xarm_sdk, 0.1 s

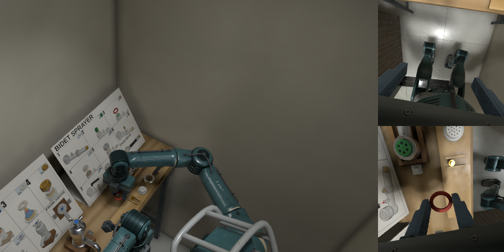R 528 -147 930, 0 0 -100, -98 -20 0, 37. L 280 67 1081, 0 0 -100, 0 -100 0, 110. Base. Camera 12 428 2116, 31 -64 -71, -82 -55 14
right.set_servo_cartesian([528.4, -146.8, 930.3, 179.9, 0.2, -78.5])
right.set_gripper_position(286)
left.set_servo_cartesian([280.2, 67.2, 1080.7, 180.0, 0.0, -0.1])
left.set_gripper_position(850)
base.move(0.0, 0.0, 0.0)

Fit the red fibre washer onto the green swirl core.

right.set_servo_cartesian([558.1, -189.4, 935.4, 180.0, 0.0, -81.0])
right.set_gripper_position(248)
left.set_servo_cartesian([280.3, 67.3, 1080.8, 180.0, 0.0, 0.0])
base.move(0.0, -0.2, 0.0)
